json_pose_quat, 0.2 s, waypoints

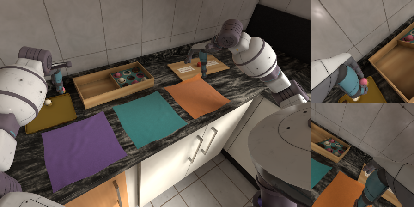R 746 -267 172, 0 0 -100, 100 0 0, 119, tips 21 -14 152, 30 130 154, 6 130 155. L 954 383 92, 0 0 -100, -100 9 0, 13, tips 21 -34 153, 23 -81 155, 8 -54 89. Base. Camera 166 326 662, 61 -38 -70, -47 -88 7
{"right": {"position": [0.746, -0.267, 0.172], "rotation": [0.000, 0.707, 0.707, 0.000], "gripper": 0.119, "thumb": [0.021, -0.014, 0.152], "index": [0.030, 0.130, 0.154], "middle": [0.006, 0.130, 0.155]}, "left": {"position": [0.954, 0.383, 0.092], "rotation": [0.001, -0.675, 0.738, -0.002], "gripper": 0.013, "thumb": [0.021, -0.034, 0.153], "index": [0.023, -0.081, 0.155], "middle": [0.008, -0.054, 0.089]}, "base": [0.000, 0.000, 0.000]}

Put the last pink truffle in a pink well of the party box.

{"left": {"position": [0.955, 0.343, 0.111], "rotation": [0.001, -0.675, 0.738, 0.000], "gripper": 0.000, "thumb": [0.022, -0.038, 0.153], "index": [0.024, -0.077, 0.154], "middle": [0.008, -0.054, 0.090]}}
